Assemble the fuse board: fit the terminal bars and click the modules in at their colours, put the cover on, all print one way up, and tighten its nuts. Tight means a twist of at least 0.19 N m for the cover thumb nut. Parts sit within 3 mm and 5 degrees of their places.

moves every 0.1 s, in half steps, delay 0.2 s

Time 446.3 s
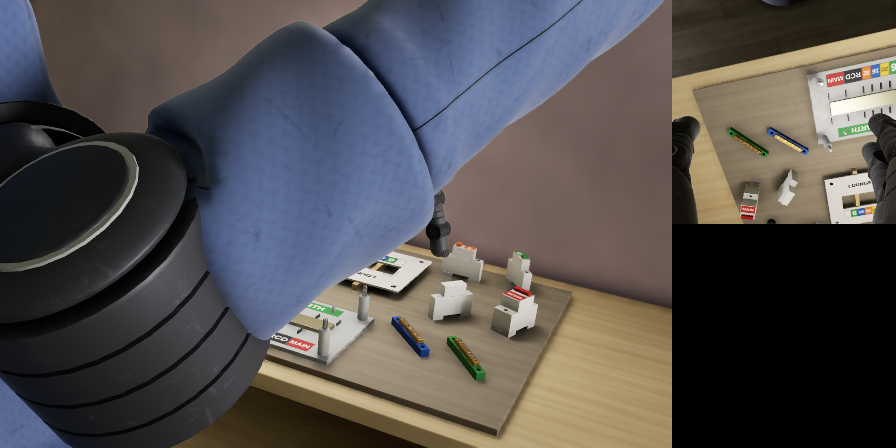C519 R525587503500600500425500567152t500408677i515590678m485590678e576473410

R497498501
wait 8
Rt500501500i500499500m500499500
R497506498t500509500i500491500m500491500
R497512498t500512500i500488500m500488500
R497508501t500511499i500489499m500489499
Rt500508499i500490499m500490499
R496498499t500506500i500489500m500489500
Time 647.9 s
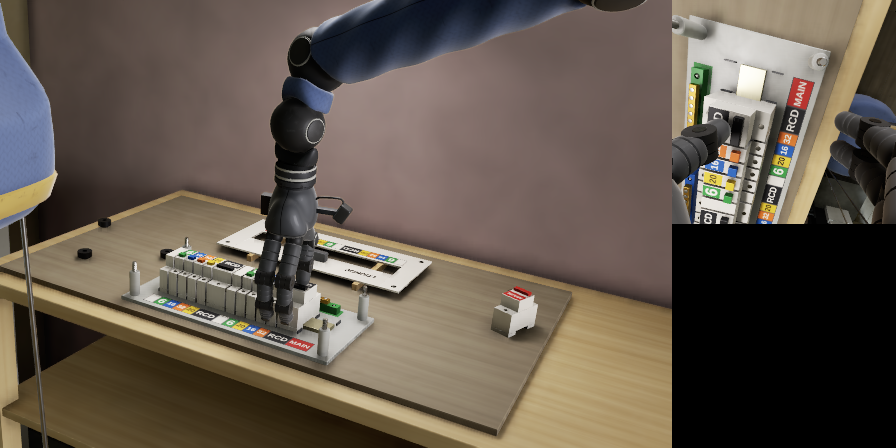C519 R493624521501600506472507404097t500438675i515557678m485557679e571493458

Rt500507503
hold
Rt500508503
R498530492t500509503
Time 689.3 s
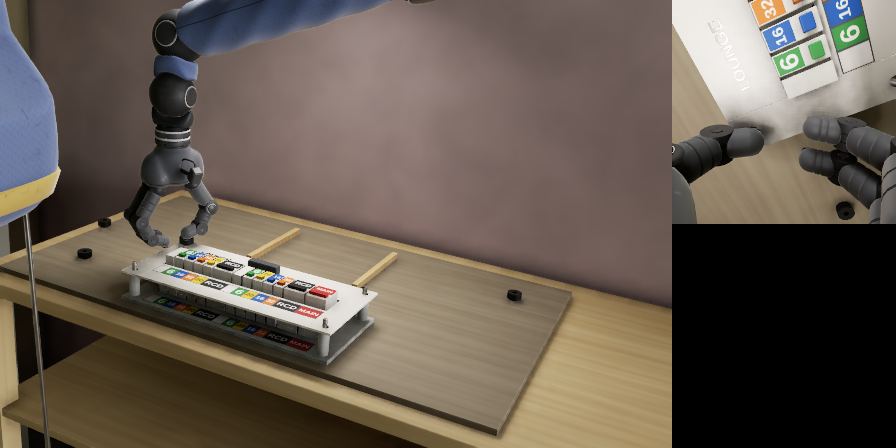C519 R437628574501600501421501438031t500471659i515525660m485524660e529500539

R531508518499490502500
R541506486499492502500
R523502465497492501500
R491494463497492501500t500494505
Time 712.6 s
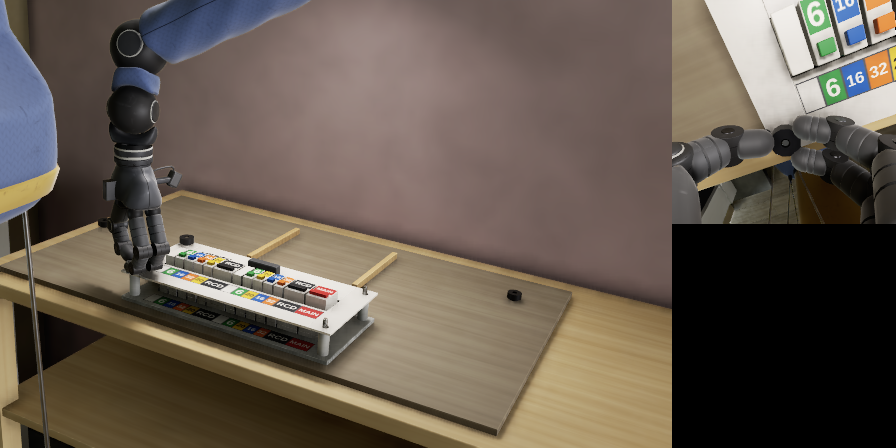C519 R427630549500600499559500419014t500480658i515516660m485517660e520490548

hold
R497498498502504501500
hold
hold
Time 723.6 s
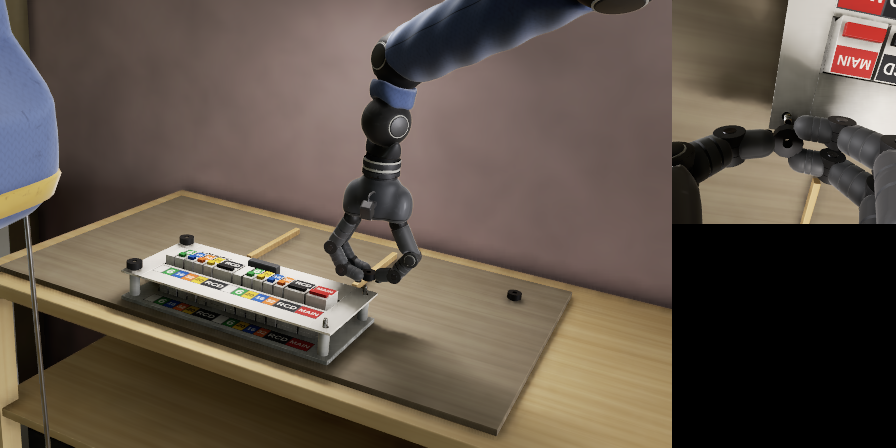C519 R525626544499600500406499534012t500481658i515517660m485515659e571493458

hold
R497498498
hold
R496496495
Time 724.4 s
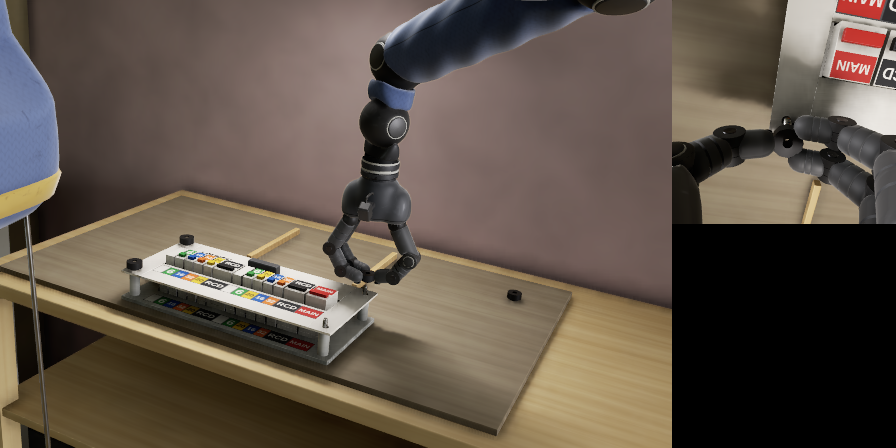C519 R524626542500600500406500535012t500481658i515517660m485515659e571494457

R497502498
R497504498
R497508498
R497506498
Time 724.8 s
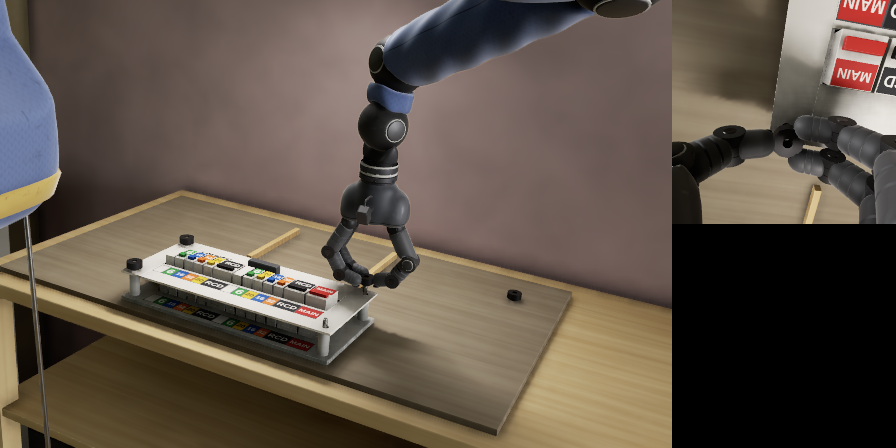C519 R524627541500600500406500535012t500481658i515517660m485515659e571494457

hold
R498498499
hold
hold
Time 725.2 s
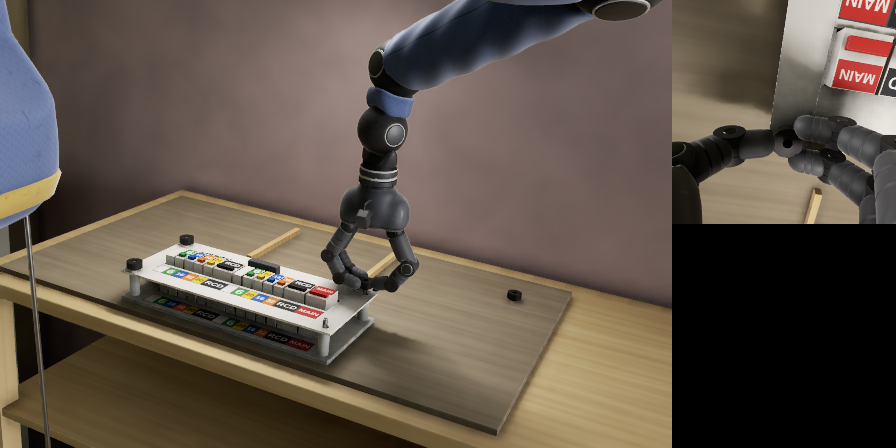C519 R524629541500600500406500535012t500481658i515517660m485515659e571495457

R497504501
R497510501499506502500
R497506498500538500500
R498498496501574498500e500510493
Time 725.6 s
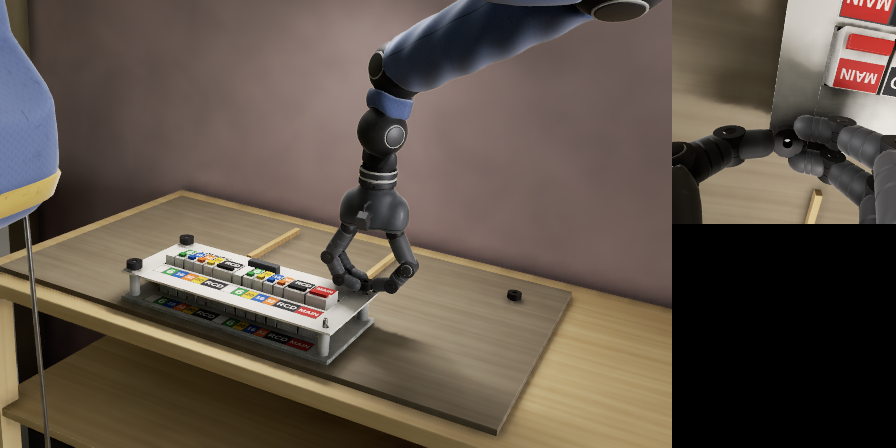C519 R524630541500600500407500536012t500481658i515517660m485515659e571495457

R498498496500590500500i500490494m500494497
R497498498500592500500e501510491
R497498498500570500500
R498498499500530500500
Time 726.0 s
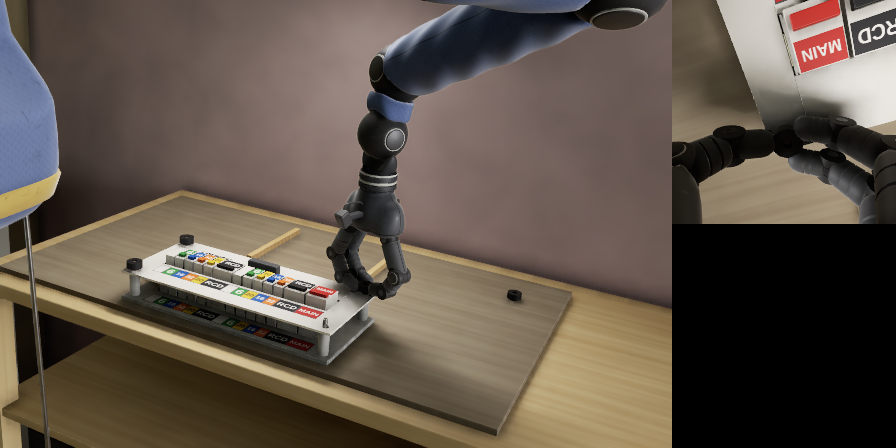C519 R524631541499600500439500579012t500481658i515517659m485515659e571497456

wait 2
R497496501t500507497i500493497m500495498
R494494501t500502499i500498499m500498499
Rt500499500i500501500m500501500
R494496501t500498500i500502500m500502500
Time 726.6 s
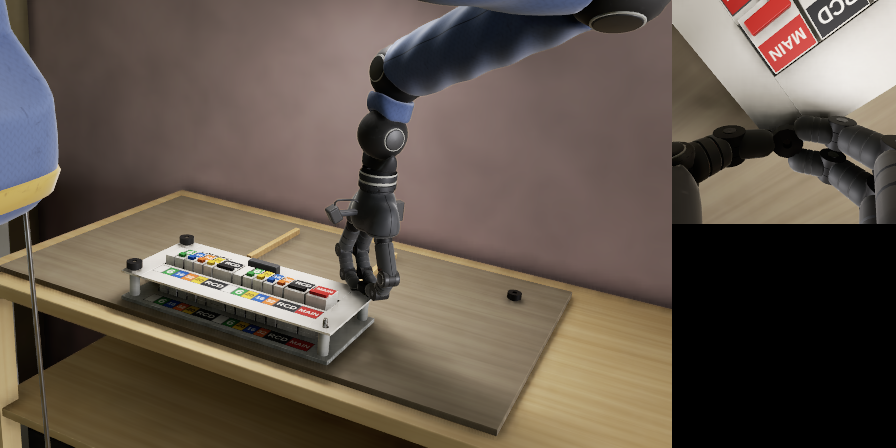C519 R524631541499600500458500591013t500481658i515517659m485515659e571498456

Rt500497500i500503500m500504500
R496494499t500496500i500505500m500506500
R497482501t500495500i500505500m500508500
R496472502m500506501
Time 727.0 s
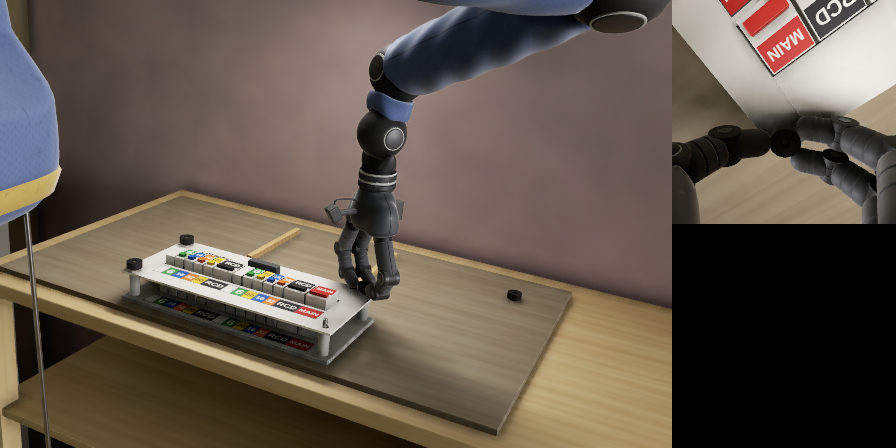C519 R523630541499600500458500591019t500477659i515520659m485518659e571498456

R491476511t500499500m500503501
R487486520i500501501
R489502519e496496528
R491512511e497500519
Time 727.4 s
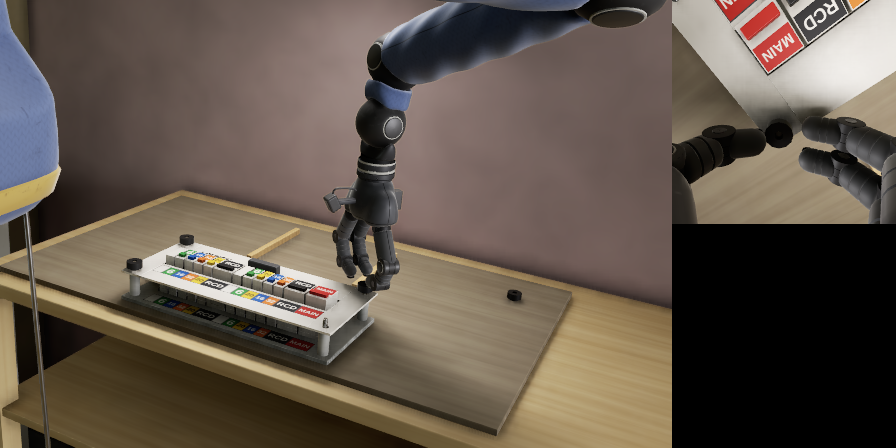C519 R522626543499600500458500591028t500474659i515524659m485524660e571497457

R476510503500498500500
R462506506500494500500
R476506522500492500500t500500502
R500506536502492501500
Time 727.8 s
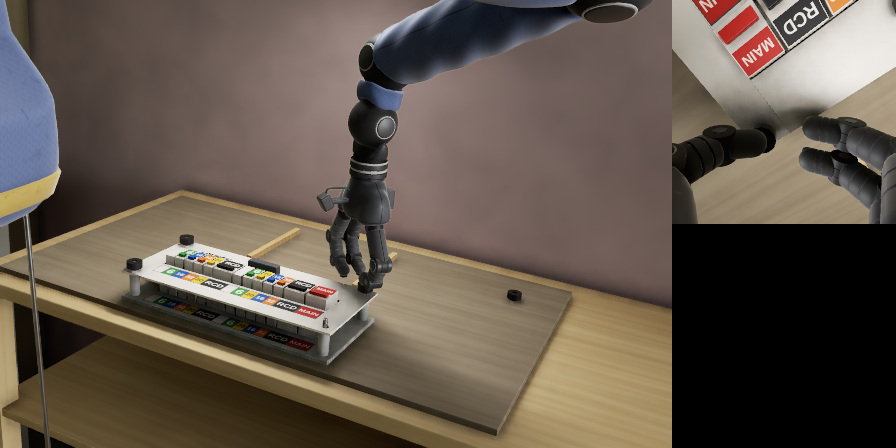C519 R519627545500600499457500590028t500474657i515525660m485524660e571496462

R526504519502492501500
R537506491502492501500t500500503
R522504464503492499500t500498503
R492504451503490499500t500496504e507498461
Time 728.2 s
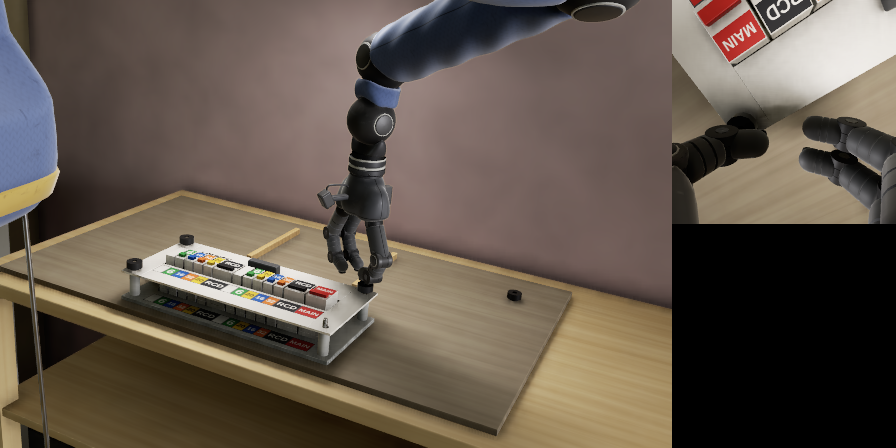C519 R520628550500600499452501588026t500476657i515525660m485524660e570497467

R462504470502490501500t500494505e501502491
R452504499500492500500t500493505
R472506527500492500500t500493505
R499508538501492503500
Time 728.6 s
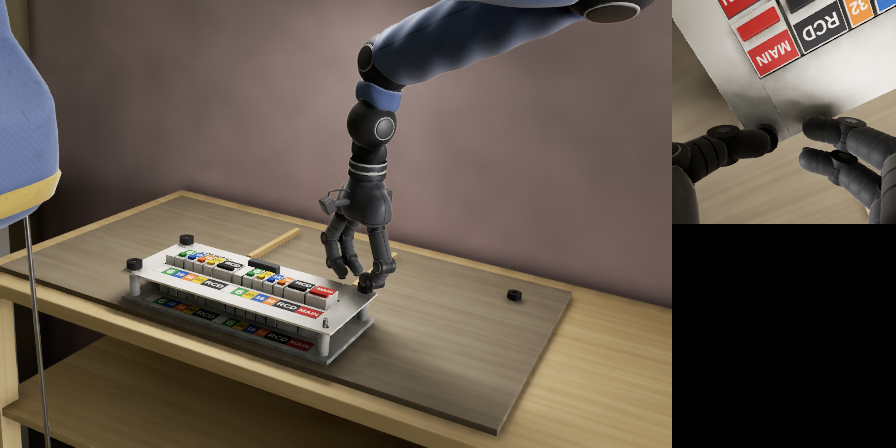C519 R519627545500600500445500584026t500476658i515525660m485524660e571496462

R526508519501492503500
R537510491502492501500t500499503
R519508465502492501500
R492508454502492501500t500497503e509500458
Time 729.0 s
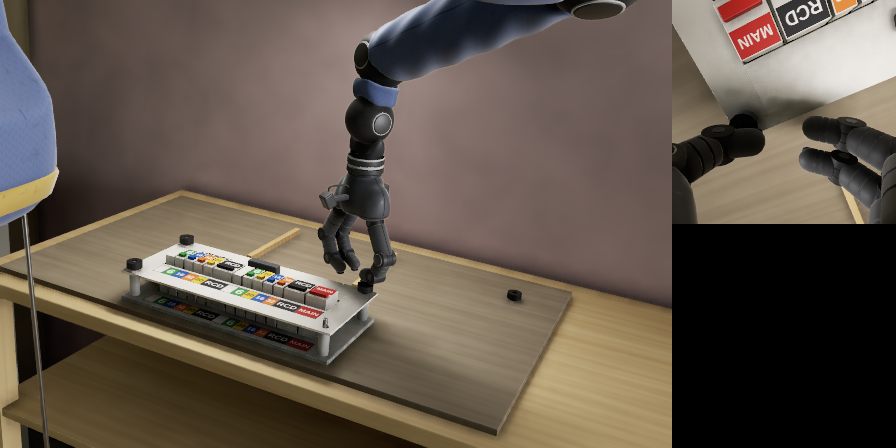C519 R520627549500600499441501580029t500473659i515525660m485524660e570496467

R466508472502492501500
R452508499502492501500
R469508525502492501500t500497504
R497508537502492501500
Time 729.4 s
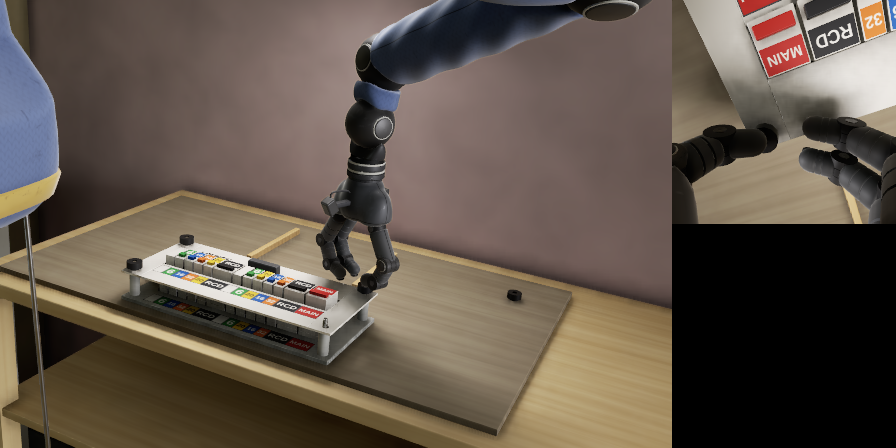C519 R518627544500600499436501577029t500473658i515525660m485524660e571496462

R526508519501492503500
R537508491501492503500t500500503
R519508465503490502500t500499503
R492508454503490502500e508500455
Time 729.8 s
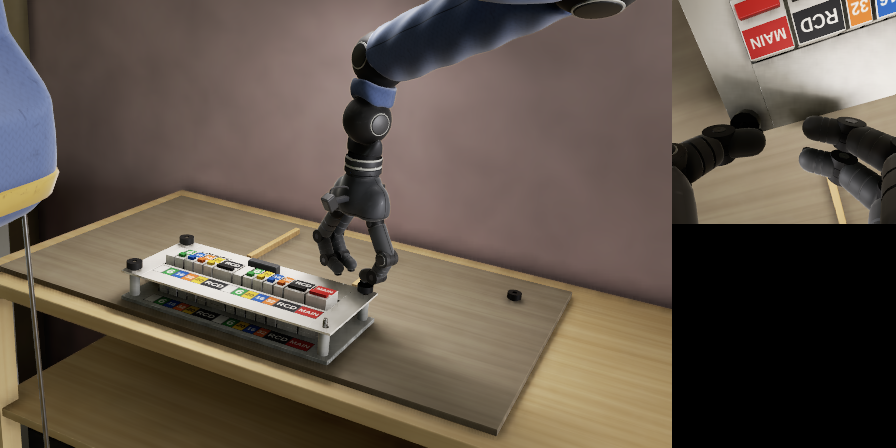C519 R520627549500600498431501573028t500474659i515525660m485524660e570496467

R465508469502492501500e502500489
R452508499500492500500t500495504e497508522
R469508525499492502500
R499508538501492503500
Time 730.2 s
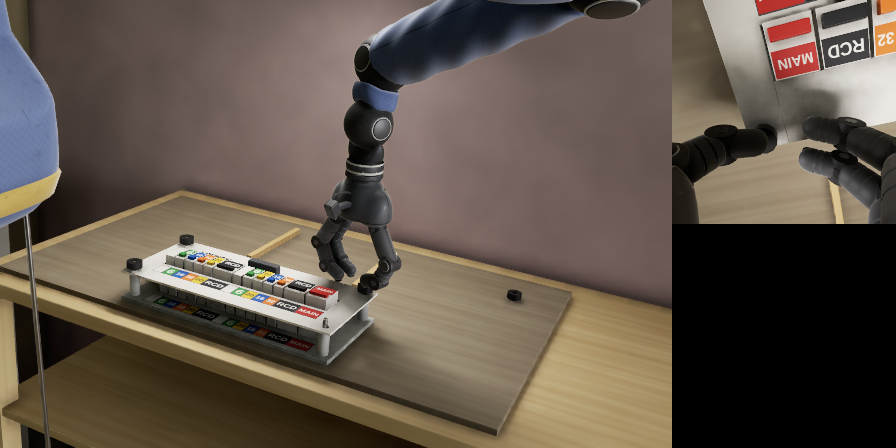C519 R517628544500600500426500568028t500474659i515525660m485524660e571495462

R526510519503492502500
R538510489502492501500
R520508463501492503500t500498503
R492506454501492503500
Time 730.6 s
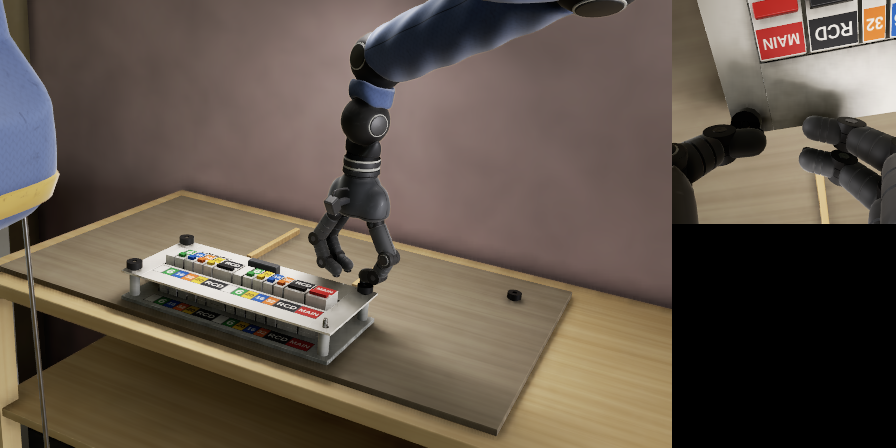C519 R519628548501600499423501563027t500475658i515525660m485524660e570495467

R464508471502490501500t500495504e501504491
R453508498502492501500
R469508525501492503500t500496504
R497510537501492503500
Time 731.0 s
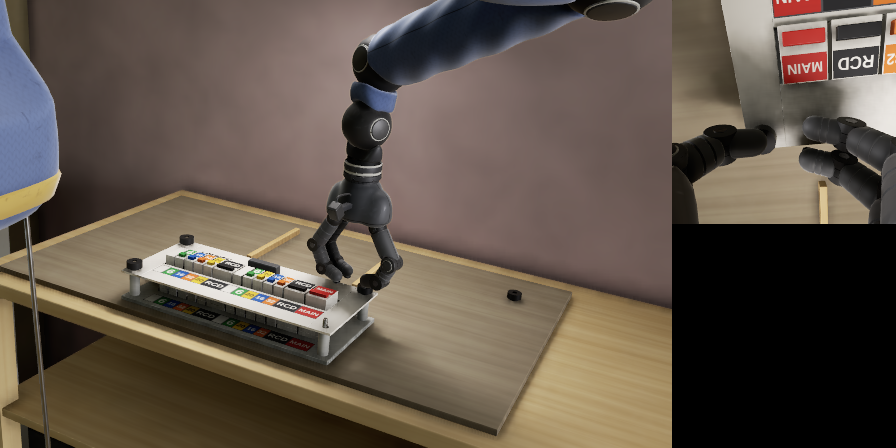C519 R517628543500600500418501558029t500473659i515525660m485524660e571495462

R526510519502492501500t500500503
R537510491501492503500
R522508464501492503500t500499503
R493506452502490501500t500496504e508504455
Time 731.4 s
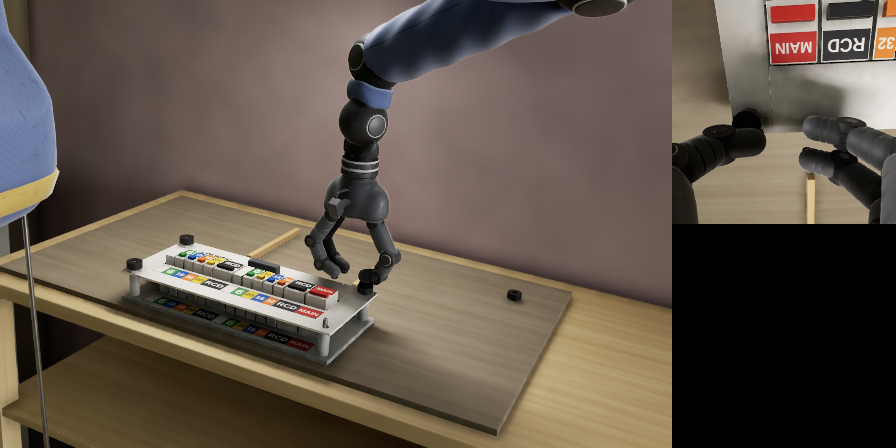C519 R518628548501600499415501553027t500475658i515525660m485524660e570495467

R465508469502490501500t500495504e503502488
R452508499501492503500t500495504
R471508526501492503500t500496504
R499510538501492503500
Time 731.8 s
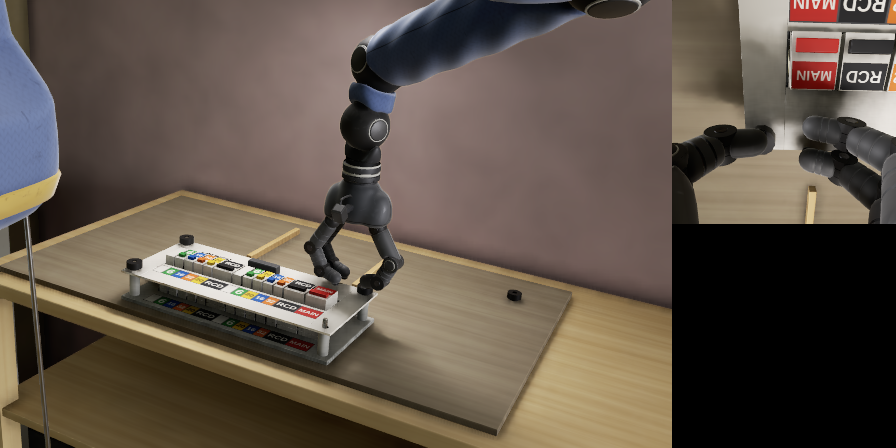C519 R517628542501600500412501547029t500473659i515525660m485524660e571495462

R526510519501492503500t500499503
R538510489501492503500t500499503
R521508461501492503500
R494506451502492501500t500493504e508502455
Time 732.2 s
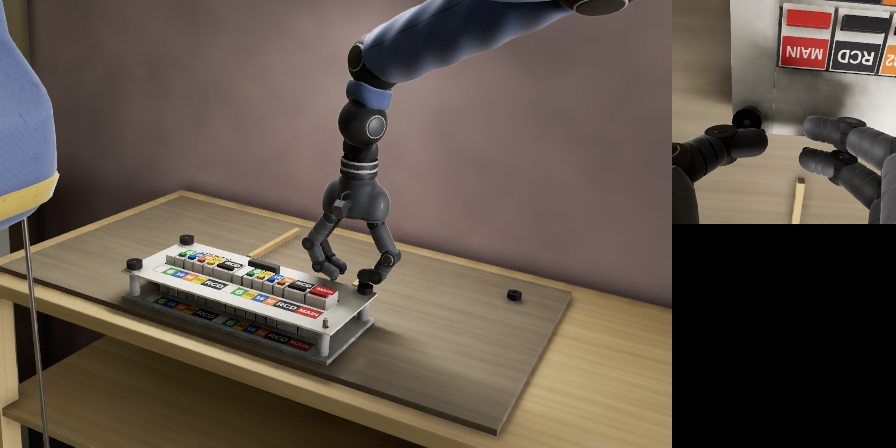C519 R518628547500600499409500542026t500476658i515525660m485524660e570495467

R472500469502492501500
R466492497499492502500t500493504
R505490503
R547490498
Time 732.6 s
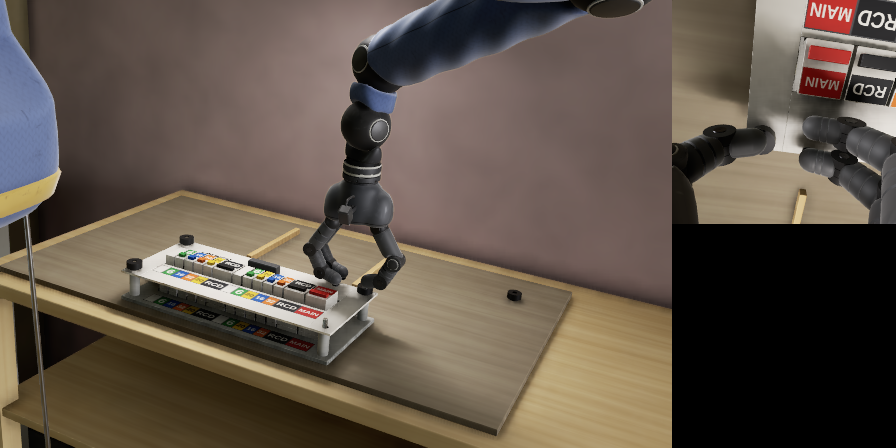C519 R517627541500600500407500536030t500472660i515525660m485524660e571494461

R543498490502500501500t500503498
R514508493t500504497
R499516497
R494518501
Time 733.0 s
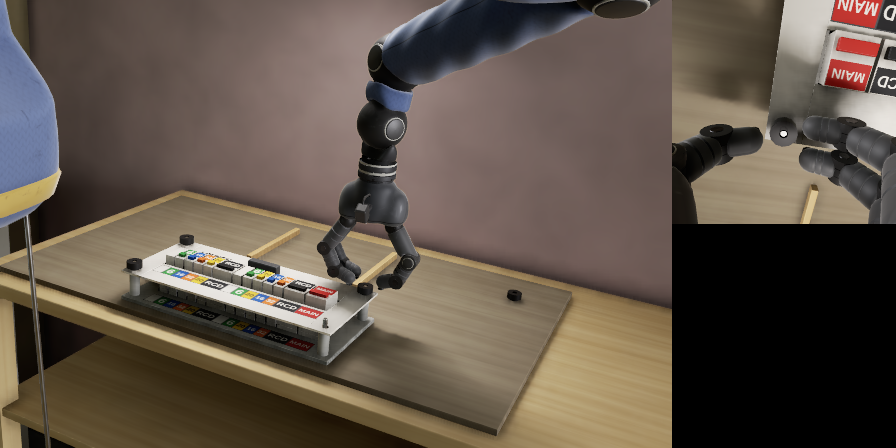C519 R524627541499600500406499535031t500471661i515525660m485524660e571494457

R494510501
hold
R499498497
hold
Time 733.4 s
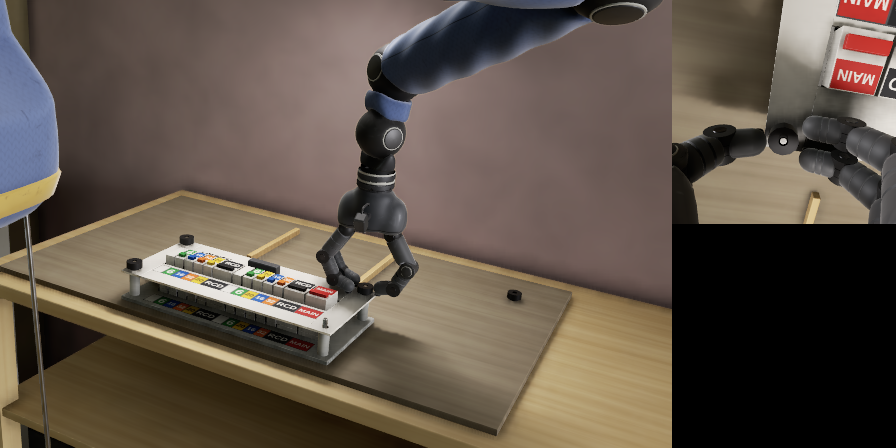C519 R523630542499600500406499535028t500474659i515525660m485524660e571496458

Rt500504500i500495500m500496500
Rm500495500
R499498497t500504500i500495500m500495500
Rt500500499i500495500m500495500
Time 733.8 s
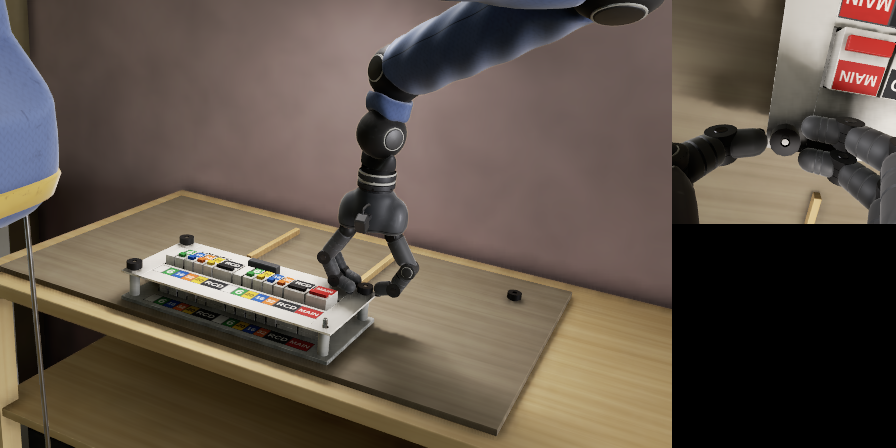C519 R523630541499600500406499535024t500475659i515522660m485523660e571496457

Rt500498500i500495500m500495500
R498496499t500502499i500497499m500498499
Rt500510495i500493495m500493496
Rt500516491i500487492m500488493
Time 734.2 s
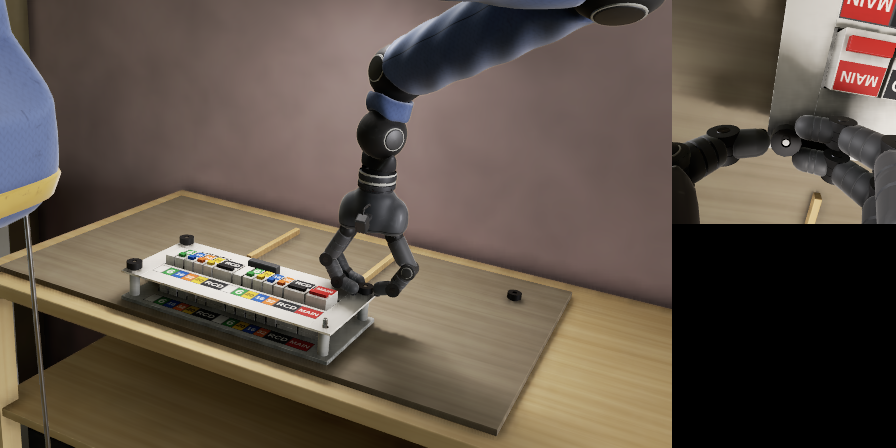C519 R523631541499600500406499535019t500476659i515518661m485518661e571496457

R498496499500504500500t500516491i500486492m500486492
R498496499500520500500t500517491i500484492m500485492e499498502
R498494499500538500500
R497494498500548500500
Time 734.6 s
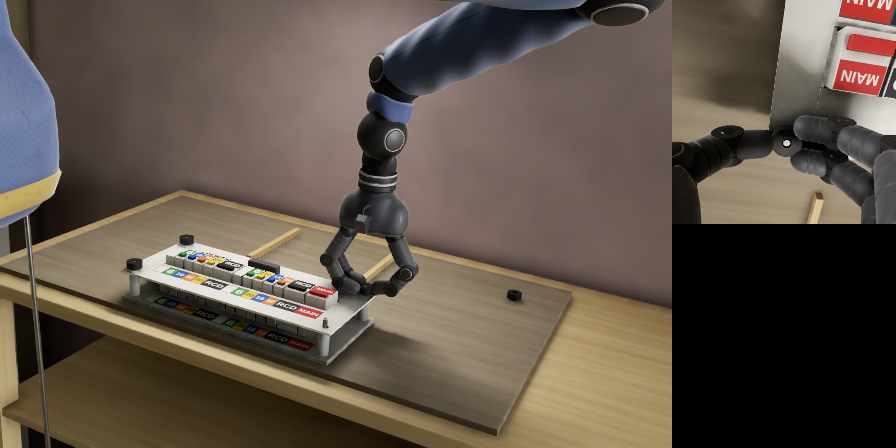C519 R524631541499600500407499538014t500480657i515517659m485517659e571496457

R497496498500550500500m500484492
R498496499500550500500e501504496
R497496501500550500500
R497494501500548500500
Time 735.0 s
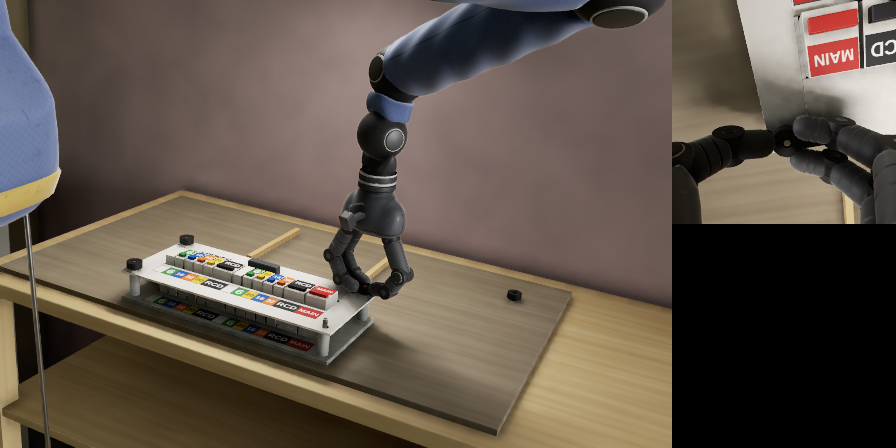C519 R524631541499600500427500568013t500481657i515517660m485516659e571497457

R497494501500546500500
R499496502501530498500
hold
hold
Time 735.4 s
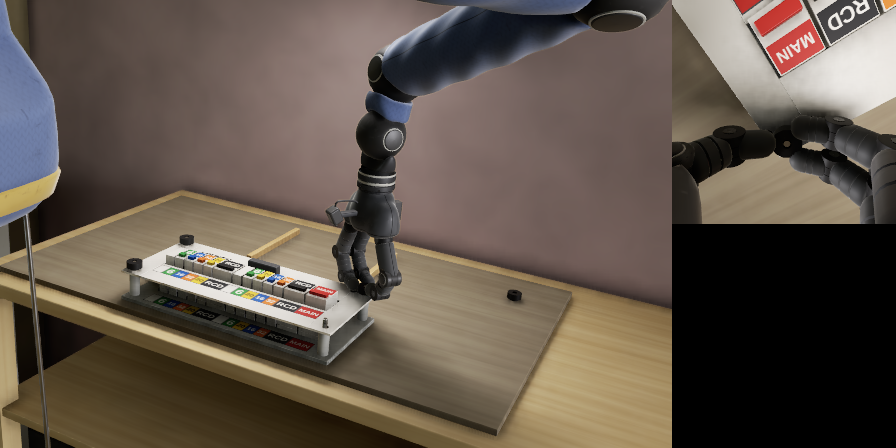C519 R523631541500600499454501589011t500482657i515515659m485516659e571498457

R500496500502518501500e501494496
R500496500502538501500
R500494500500546500500
R500494500500546500500
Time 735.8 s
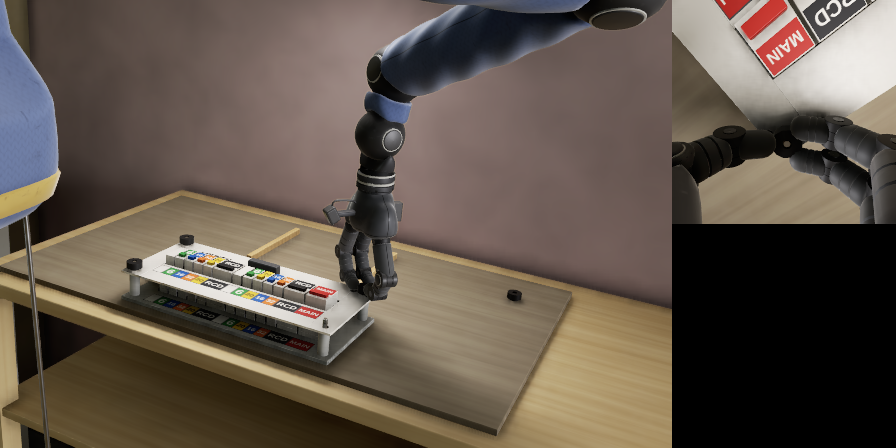C519 R523631541500600500464500593011t500482657i515514659m485516659e571497457

R499496502502546501500
R500496500502542501500
R500494500500526500500
R502494501500510500500
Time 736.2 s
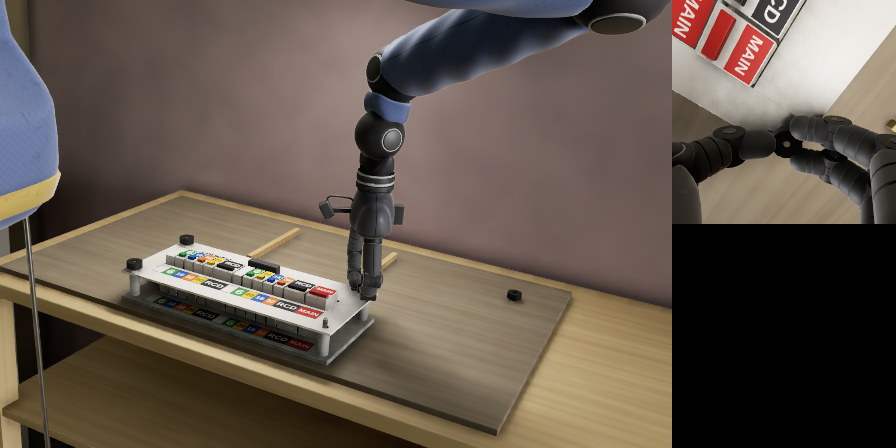C519 R523631541500600500497500600011t500482657i515514659m485516659e571498456

hold
Ri500489493
Rt500511494i500491495m500488494
R502494501t500504498i500497498m500495498
R501494503t500499500i500501500m500501500
Rt500498500i500502500m500502500
Rt500497500i500503500m500503500
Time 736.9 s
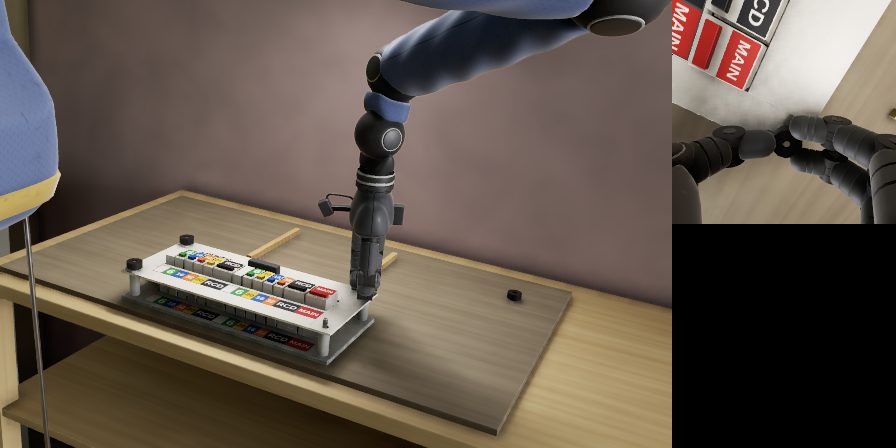C519 R523631541500600499504501600012t500481657i515514660m485517660e571499456

Rt500497500i500504500m500504500
Rt500494501i500509499m500506500
Rt500494501i500510499
Rt500498501i500507500
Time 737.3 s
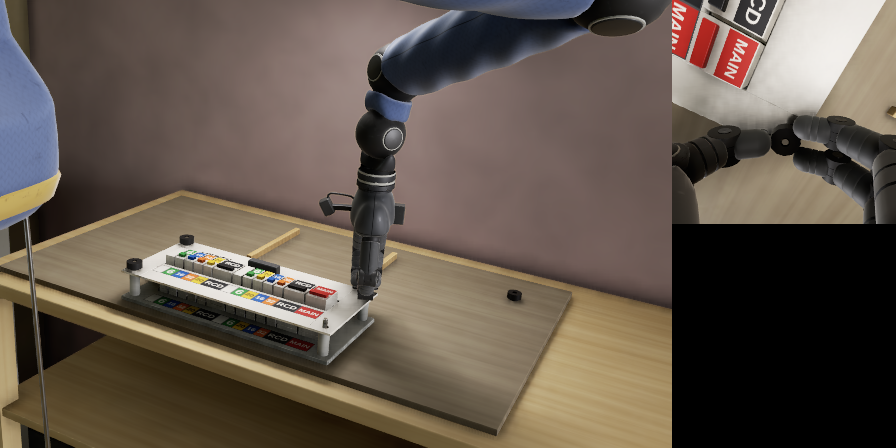C519 R523630541500600500505500600019t500477657i515517660m485520660e571499456

Ri500502500
hold
Ri500499500
hold
R498492499
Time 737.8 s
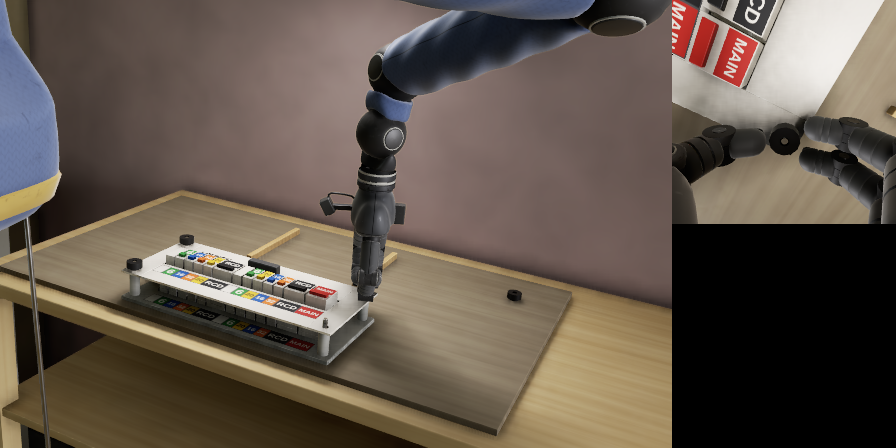C519 R523630541499600500505500600029t500474659i515526660m485524660e571499456

R498482499
R505468503
R518454509e501478491
R542454523
R572472536
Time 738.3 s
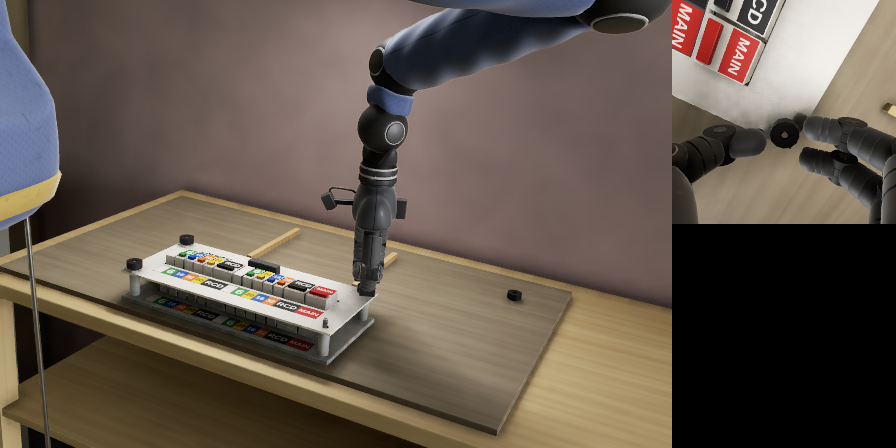C519 R524627541500600500505500600029t500474659i515525660m485525660e572498455

R588488544
R596494547
R598496548e499496523
R598496548e496496528
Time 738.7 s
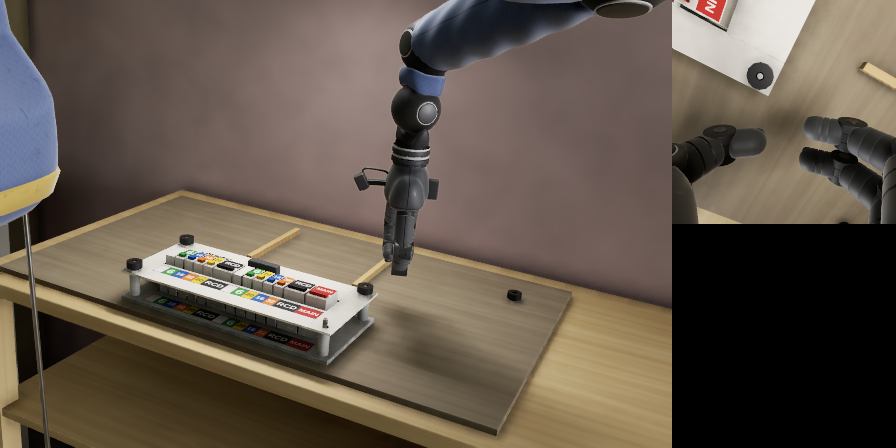C519 R536621547499600500505500600029t500474659i515525660m485525660e572494454

R595494549e495500533
R596496547e495502540
R596504547e491506547
R596510547e488508554
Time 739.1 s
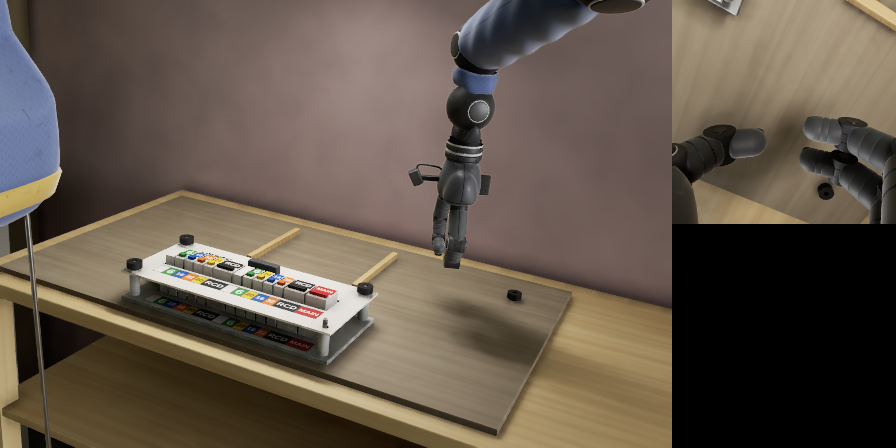C519 R561621560498600499505501600029t500474659i515525660m485525660e571493460

R591522547e485518562
R585536542e482526567
R569550534e480532566
R545554523
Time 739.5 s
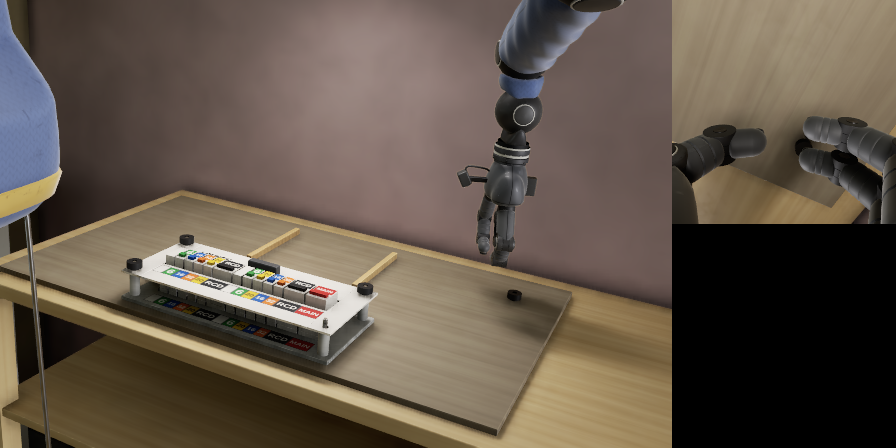C519 R583624571498600500505501600029t500474659i515525660m485525660e569494472

R522548510
R504532501
R497518498
hold
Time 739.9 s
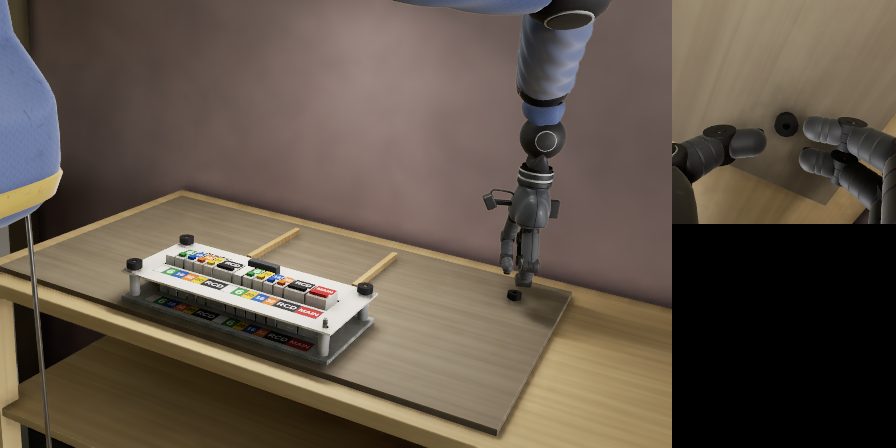C519 R595635576499600499505501600029t500474659i515525660m485525660e565501482

hold
hold
hold
hold
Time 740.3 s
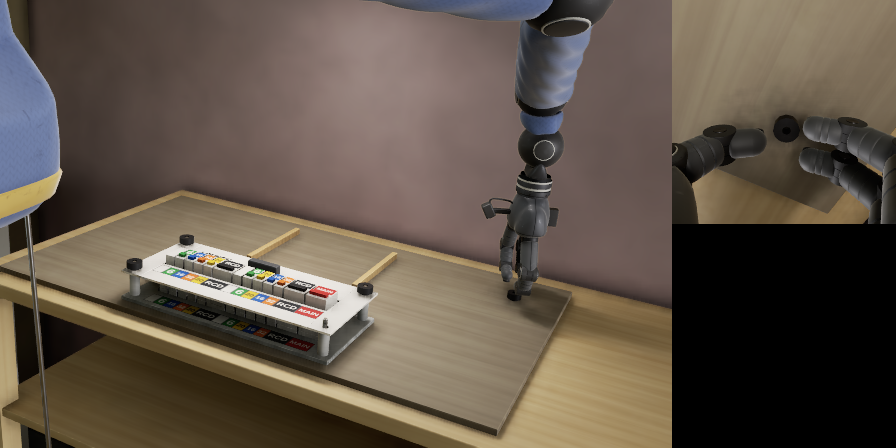C519 R595638576499600500505500600029t500474659i515525660m485525660e565502482

hold
R496494499
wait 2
R498496499
hold
R497502498t500501500i500499500
R497510498
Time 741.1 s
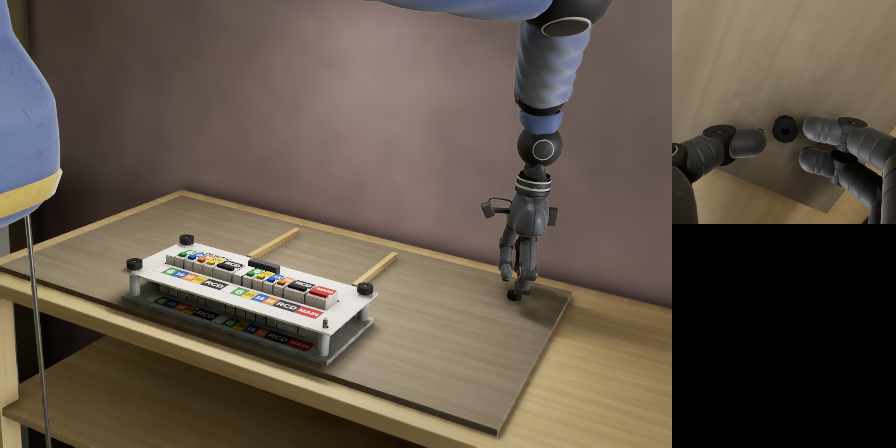C519 R595638577499600500505500600029t500474659i515525660m485525660e565502483

R498514499
R498516499
R498516499
R498514499
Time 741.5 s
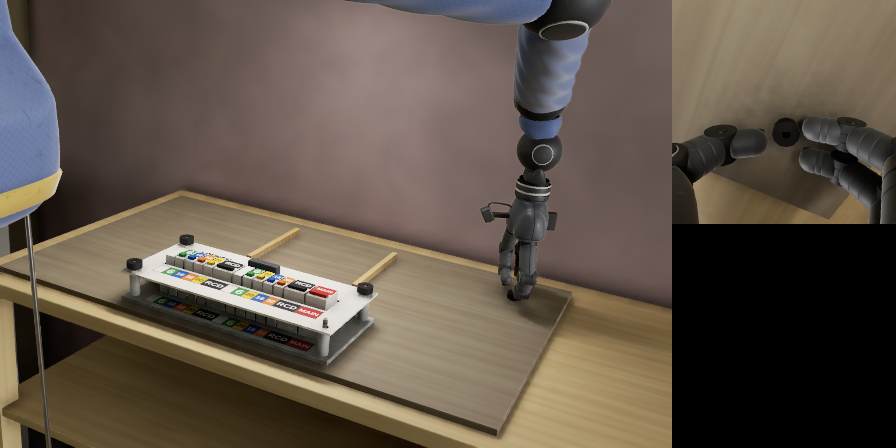C519 R595640576499600500505500600028t500474659i515524660m485525660e565504483

R497510498
hold
hold
hold
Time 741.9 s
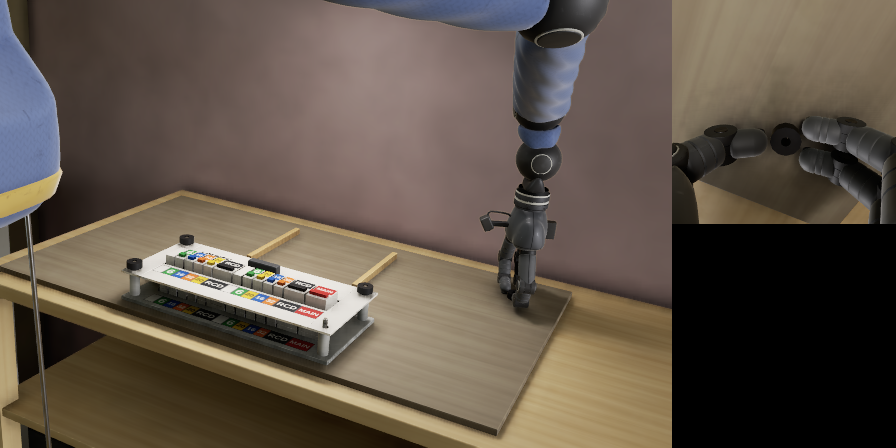C519 R595644576499600500505500600027t500475659i515524660m485525660e564506484

hold
Rt500504500i500496501m500496500
Rm500495500
Rt500504500i500495500m500495500
Rt500503500i500495500m500495500
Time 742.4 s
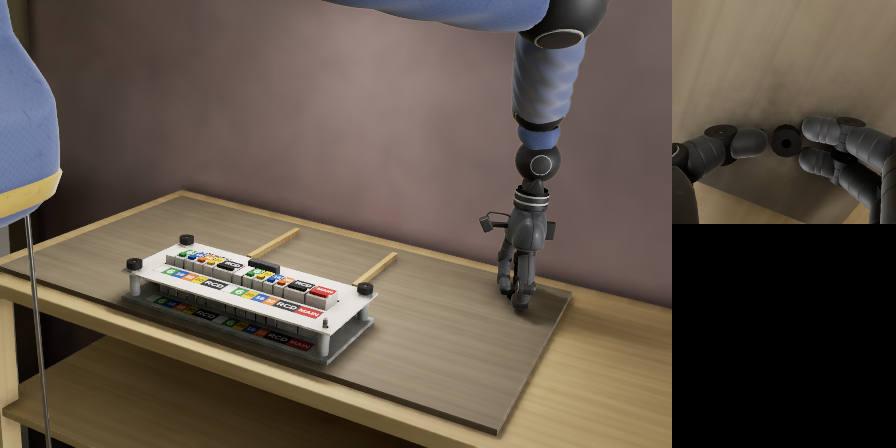C519 R595645576499600500505500600026t500475659i515524660m485524660e564506484

Rt500503500i500495500m500495500
Rt500498500i500495500m500499500
Rt500501499i500498499m500499499
Rt500506496i500496497m500495497
